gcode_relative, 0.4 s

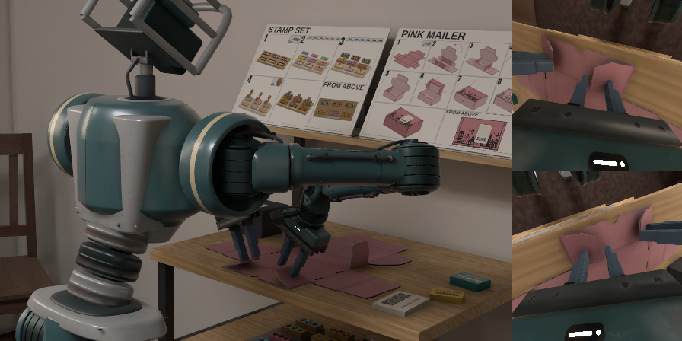R 376 -53 35, 0 42 -91, 1 91 42, 30. L 376 71 34, 0 -43 -90, 0 91 -43, 30. Base. Camera -906 -1229 567, 69 70 -18, 71 -70 2

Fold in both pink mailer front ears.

T1 G91 G1 X3.4 Y-10.7 Z24.1 A-4.7 B-0.1 C0.0 S30.4
T2 G91 G1 X3.6 Y11.3 Z24.8 A5.0 B-0.1 C0.0 S30.5
